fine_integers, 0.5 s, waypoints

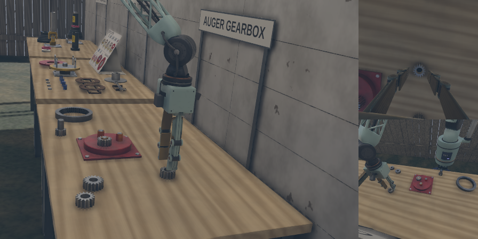R 805 -466 64, -1 2 -100, 3 -100 -2, 68. Camera 393 -1559 546, 35 89 -29, 93 -34 10
80453,-46564,6416,-31252,-420,226,6796

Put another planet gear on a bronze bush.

80772,-46873,5816,-31437,-391,-23,6795
